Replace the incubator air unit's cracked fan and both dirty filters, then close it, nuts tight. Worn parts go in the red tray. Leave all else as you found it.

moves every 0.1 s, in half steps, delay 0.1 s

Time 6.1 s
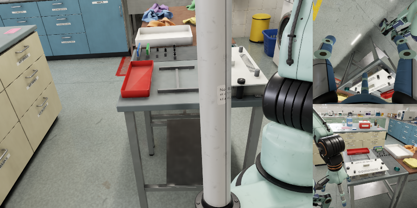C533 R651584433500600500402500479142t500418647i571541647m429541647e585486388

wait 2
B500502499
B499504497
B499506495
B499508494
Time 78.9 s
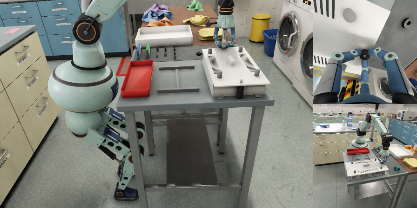C533 R574610542501600500500500600020t500482646i516509646m484509647e493517534

R500498500500382500500
R500498500500382500500
R500498500500382500500
R500498500500380500500
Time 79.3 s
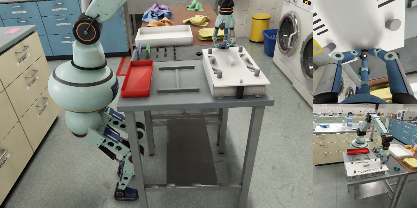C533 R574610542501600500422500562021t500482646i516509646m484509647e493517534

R500498500500390500500
R500498500500434500500
R500498500500478500500
Rt500508497i491494496m512495495
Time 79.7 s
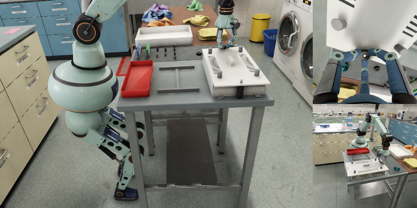C533 R574610542500600500401500514021t500482646i516509646m484509647e493517534

Rt500506497i493496497m510496496
hold
hold
Ri492495496
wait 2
R500498500500502500500t500503499i496498498m505498498
R500498500500504500500t500501500i499500500m501500500
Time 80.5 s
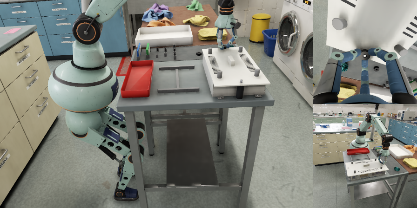C533 R574610542500600500401500515021t500481646i516509647m484509647e493517534

R500498500500504500500t500498500i502501500m498501500
R500500500500512500500t500496500i503502500m496502500
R499500502500552500500t500494499i505503499m494503499
R499500502500594500500t500496500
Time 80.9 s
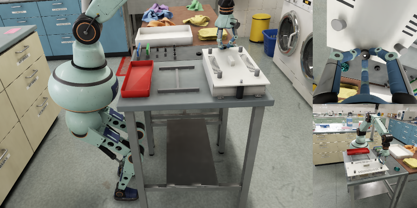C533 R574610542500600500403500525027t500478646i519510647m481511647e493517534

R498500499498614499500i503502500m497502500
R499500497498618499500
R500500500501618498500
R500500500501616498500m501500500
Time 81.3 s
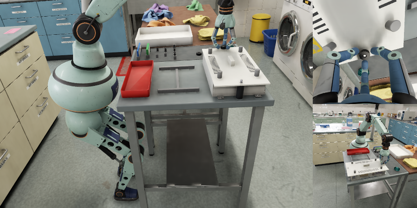C533 R574610542501600500466501594035t500475646i522512646m477513647e493516534

R500500500500614500500
R500500500500616500500
R500500500500618500500
R500500500502616501500
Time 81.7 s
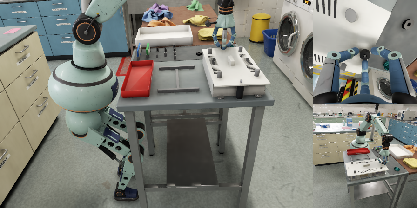C533 R574610542501600499542500591035t500475646i522512646m478513647e493517534

R500502500501616498500
R500500500501616498500
R500498500500616500500
R500500500500618500500
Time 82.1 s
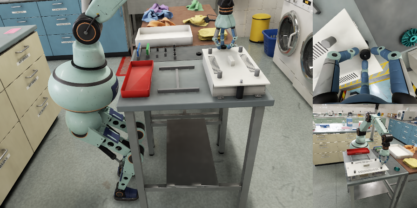C533 R574610542501600500597499525035t500475646i522512646m478513647e493517534

R500502500500618500500
R500500500501616498500
R500500500501614498500
R500500500500614500500
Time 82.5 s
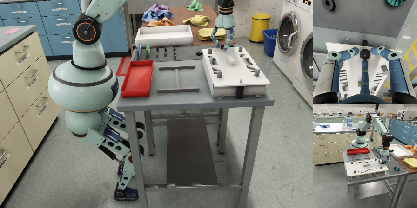C533 R574610542501600500580499440035t500475646i522512646m478513647e493516534

R500500500500616500500
R500500500501618498500
R500500500501618498500
R500500500500614500500
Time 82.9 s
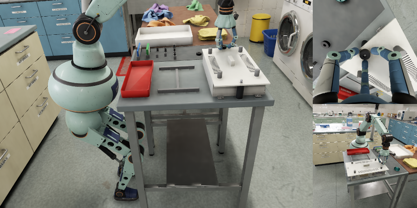C533 R574610542501600500503500400035t500475646i522512646m478513647e493516534

R500500500500614500500
R500500500500618500500t500504500i496498500m505497500
R500500500500618500500
R500500500500610500500t500504500i496498500
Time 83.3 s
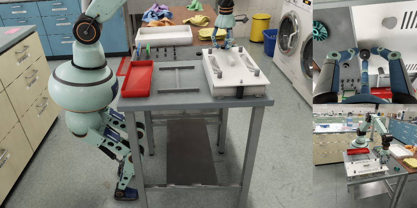C533 R574610542500600500425500434031t500477646i521512647m480512647e493517534

R500500500500566500500t500504500i496498500m505497500
R500500500500514500500t500504500i496498500m505497500
R500500500500454500500t500499500i496498500m501499500
R500500500500406500500t500501499i499499499m503498498
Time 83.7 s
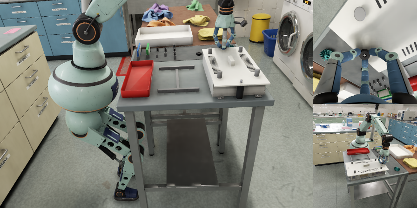C533 R574610542500600500407500463023t500480647i517510647m484510648e493517534

R500500500500384500500t500505498i495496497m508496496
R502500501500382500500t500510496i491492494m512494494
R502498501500384500500t500511496i489491494m513493494
R500498500500384500500
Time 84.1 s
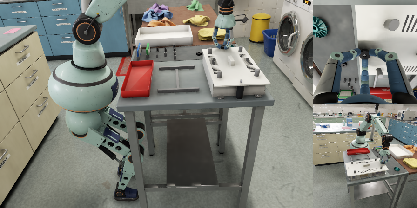C533 R574610542500600500468500405021t500481646i516510646m485509647e493517534

R500498500500384500500i490490494
R500498500500382500500
R499498502500382500500
R499498502500384500500
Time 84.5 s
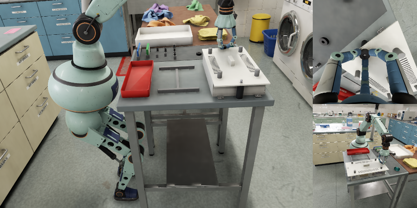C533 R574610542501600500553499415020t500481646i516510646m486509647e493516534

R499498502499382502500
R499498502499382502500
R499498502500382500500
R497498501500384500500
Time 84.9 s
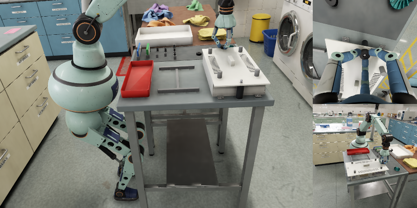C533 R575610542501600500599499489020t500481646i516510646m486509647e493516534

R497498501499384502500
R497498501499382502500
R498498499499382502500
R498498499499382502500
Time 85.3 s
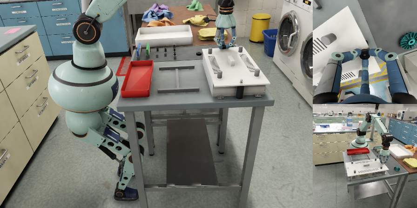C533 R575610542501600500562500579020t500481646i516510646m486509647e493517534

R498498499500384500500i490489494m512492493
R498498499500380500500
R498498499499380502500
R498498499499382502500
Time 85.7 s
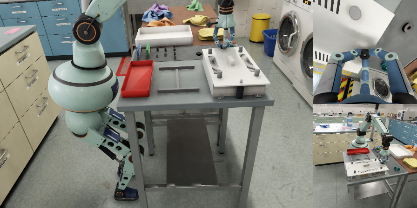C533 R575610542501600500478500597020t500481647i516510646m486509647e493517534

R499498497500382500500
R499498497500384500500
R499498497500384500500
R501498498500388500500
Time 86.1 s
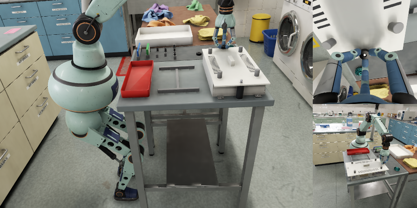C533 R574610542501600500416501554020t500481647i516509646m486509647e493517534

R501498498500430500500
Rt500510495i490489494m511492494
hold
hold
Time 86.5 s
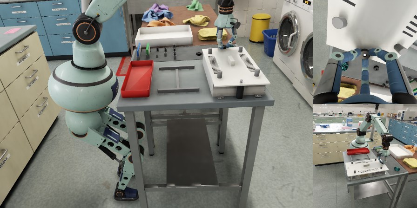C533 R574610542501600500401501514020t500481646i516509646m486509647e493517534

R501500498498502499500t500505498i495495497m505496497
R501500498498504499500t500500501i500501500m501500500
R501500498500506500500t500498500i502501500m498501500
R501500498500514500500t500496500i504502500m497502500
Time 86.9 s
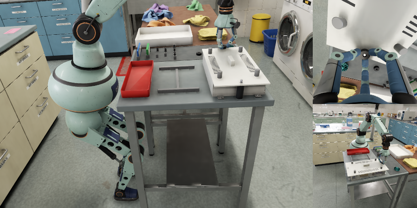C533 R574610542501600500401501516022t500480647i517510647m485510647e493516534

R501502498500552500500t500494499i506502499m493503499
R500500500500594500500i504502500m493503499
R500500500500614500500t500498500
R499500502500618500500m498500500
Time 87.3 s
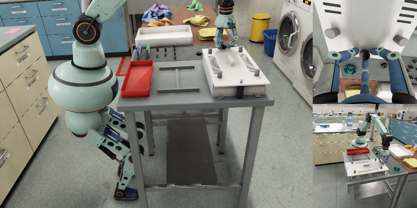C533 R574610542501600500421501561034t500474646i521512646m479513646e493517534

R500500500500618500500
R500500500501618498500
R500500500501618498500
R500500500500618500500
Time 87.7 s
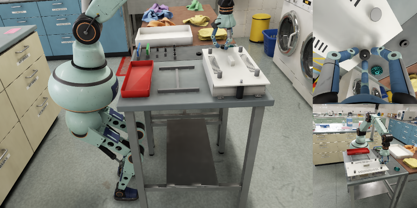C533 R574610542501600500497500600035t500475647i522513646m477513646e493516534

R500500500500618500500
R500500500500618500500
R500500500500618500500
R500502500500618500500
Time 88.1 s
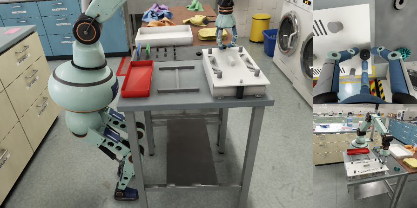C533 R574610542501600499577500564035t500475647i522513646m477513646e493517534

R500500500501616498500
R500500500501616498500
R500500500500616500500
R500500500500616500500
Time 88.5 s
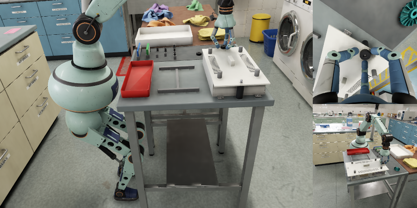C533 R574610542501600499596499471035t500475647i522513646m477513646e493517534

R500500500501618498500
R500500500501616498500
R500500500500616500500
R500500500500616500500t500505500i496498500m504498500
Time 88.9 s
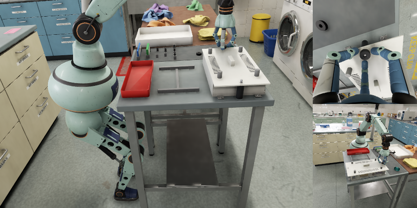C533 R574610542500600500536499407035t500475647i522513646m477513646e493517534

R500500500501614498500
R500498500501608498500t500505500i496498500
R500500500500566500500t500505500i496498500m504498500
R500500500500516500500t500505500i496498500m504498500
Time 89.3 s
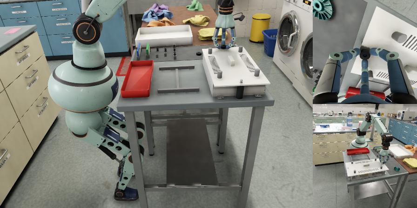C533 R574610542501600500468500405026t500480647i518511646m481511646e493517534

R500500500500454500500t500500499i496497500
R500500500500406500500t500502500i499499500m501500500
R500500500500386500500t500505498i495496497m505497498
R500500500499384502500t500510496i491493494m510495495
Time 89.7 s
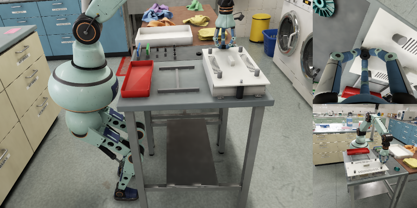C533 R574609542501600500511500401023t500481647i516511647m483510647e493516534

R500500500499382502500t500511495i488490493m513493493
R500500500500380500500m512494494
R500500500500380500500i490490494
R500500500500384500500
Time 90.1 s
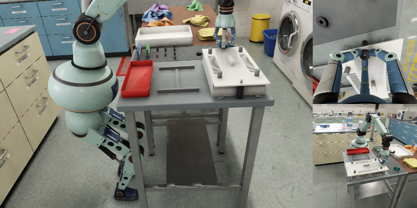C533 R574610542501600500590499456020t500482646i515511646m484509646e493517534

R500500500500382500500
R500498500500380500500
R500500500499382502500
R500500500499384502500
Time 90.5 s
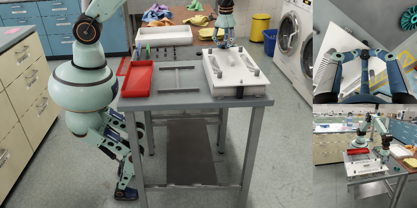C533 R574610542501600500594499533020t500482646i515510646m484509646e493517534

R500498500500384500500
R500500500500380500500
R500500500500382500500
R500500500500382500500
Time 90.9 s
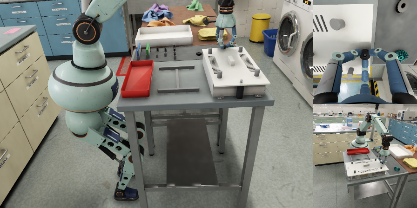C533 R574610542501600500534500594020t500482647i516510646m485510646e493517534

R498500499500382500500
R498500499500382500500i490490494m510493495
R500498500498380499500
R500498500498380499500
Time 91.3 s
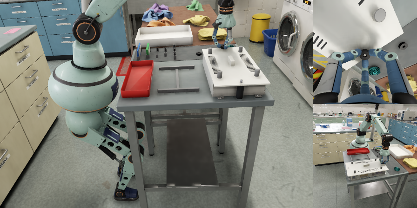C533 R574609542501600500448500585020t500482647i516510646m484510646e493516534

R500498500499380502500
R500496500499390502500
R500494500500432500500
R498488499
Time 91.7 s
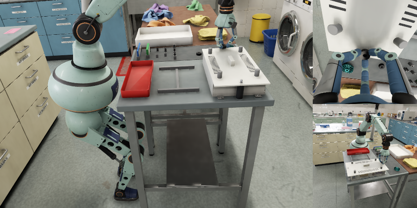C533 R574608542501600500401501516020t500482647i516509646m485509646e493516534

R500482500
R500480500500500500500
R500486500m509493495
hold
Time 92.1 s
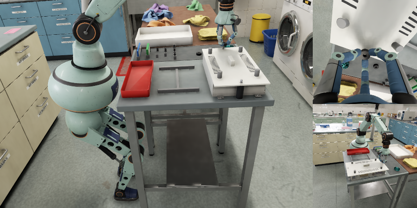C533 R574605542501600500401501514020t500482647i516509646m485509646e492515534

hold
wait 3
R500502500
hold
hold
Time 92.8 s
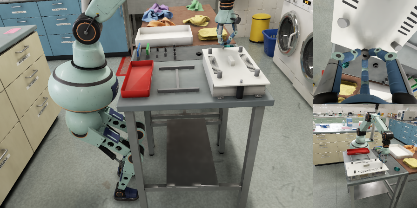C533 R574605542501600500401501514020t500482647i516509646m484509646e492515534

hold
R499488504500504500500
R497478509500514500500
R492478529500542500500
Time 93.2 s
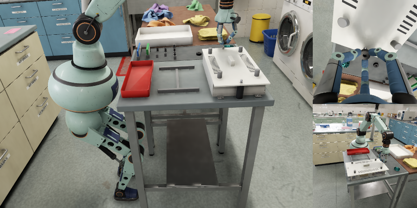C533 R574602544501600500403501524020t500482647i516509646m484509646e491514534

R485486552500572500500i490490494m508492495
R479502565500592500500
R477516570500602500500
R477532568500600500500
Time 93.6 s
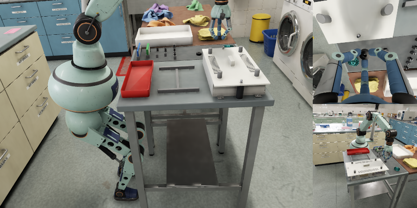C533 R569604558501600499442501581021t500481647i516509646m484508646e489512540

R479548563500592500500
R488566542500564500500
R492580523500536500500
R497574508
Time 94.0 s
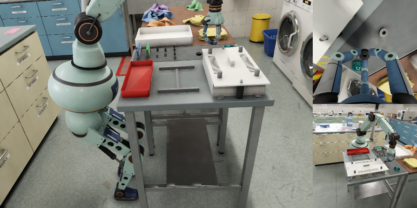C533 R566616566500600499478501598021t500481647i516509646m484508646e491516545

R499562502
R500540500
R498526499
hold
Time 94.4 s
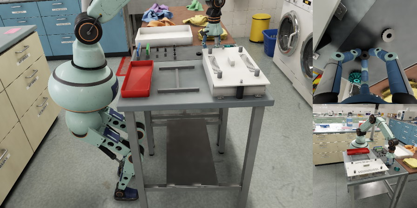C533 R566627566500600499479501598020t500481647i516509646m484508646e494520545

hold
R500502500
hold
R500502500502502501500t500508497i493492496m506495497
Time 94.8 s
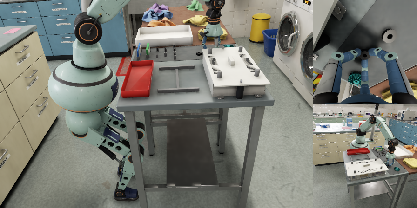C533 R566627566500600499479501598021t500481647i516509646m484508646e494520545

Rt500503499i498497499m502498499
R500500500500500500500t500499500i501501500m499501500
Rt500497500i503502500m497501500
Rt500495500i504502500m496502500
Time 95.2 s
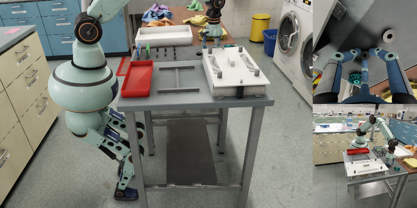C533 R566627566500600500480500598024t500480647i517510647m483510646e494520545

Rt500493500i506503500m494503500
Rt500493499i504502500m496503500
hold
Rt500499500
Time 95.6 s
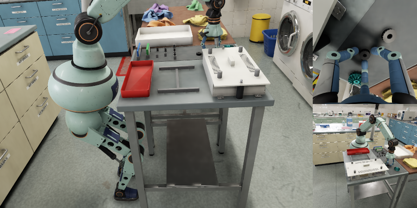C533 R566627566500600500480500598036t500472646i522513646m478512646e494520545

Rt500501500
hold
Rt500501500
hold
R500498500
R500488500
R501472498
R501446498500502500500
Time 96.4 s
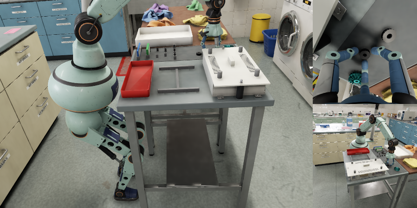C533 R566625566500600500480500598036t500473646i522513646m478513646e493519545

R502422494500506500500t500495500i504503500m495503500
R503414480500516500500
R504418463500528500500
R508436439500544500500t500499500i502501500
